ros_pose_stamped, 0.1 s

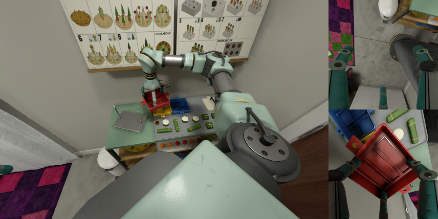R 516 -317 187, 6 -7 -100, -4 100 -7, 114, tips 0 -65 147, 57 34 149, -55 33 150. L 369 287 336, 0 0 -100, 19 -98 0, 142, tips 0 82 147, 71 -41 147, -71 -41 147. Base. Head -39 48. Camera 87 -50 633, 52 -42 -75, -63 -78 0
right_pose: {position: {x: 0.5164, y: -0.3169, z: 0.1867}, orientation: {x: -0.022, y: 0.999, z: -0.034, w: 0.031}}
right_gripper: {position: 0.1141}
right_thumb: {thumb_x: 0.0000, thumb_y: -0.0650, thumb_z: 0.1470}
right_index: {index_x: 0.0567, index_y: 0.0344, index_z: 0.1487}
right_middle: {middle_x: -0.0547, middle_y: 0.0328, middle_z: 0.1498}
left_pose: {position: {x: 0.3695, y: 0.2874, z: 0.3362}, orientation: {x: 0.996, y: 0.095, z: -0.001, w: 0.001}}
left_gripper: {position: 0.1421}
left_thumb: {thumb_x: 0.0000, thumb_y: 0.0820, thumb_z: 0.1466}
left_index: {index_x: 0.0711, index_y: -0.0410, index_z: 0.1465}
left_middle: {middle_x: -0.0711, middle_y: -0.0410, middle_z: 0.1465}
base: {forward: 0.0000, left: 0.0000, turn_left: 0.000}
head: {pan: -0.684, tilt: 0.837}

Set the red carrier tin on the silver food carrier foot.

right_pose: {position: {x: 0.5403, y: -0.2697, z: 0.1973}, orientation: {x: 0.082, y: 0.996, z: -0.025, w: 0.020}}
right_gripper: {position: 0.1421}
right_thumb: {thumb_x: 0.0000, thumb_y: -0.0963, thumb_z: 0.1364}
right_index: {index_x: 0.1019, index_y: 0.0529, index_z: 0.1227}
right_middle: {middle_x: -0.1007, middle_y: 0.0539, middle_z: 0.1227}
left_pose: {position: {x: 0.3693, y: 0.2876, z: 0.3362}, orientation: {x: 0.996, y: 0.095, z: -0.001, w: 0.001}}
base: {forward: 0.0000, left: 0.0001, turn_left: 0.000}
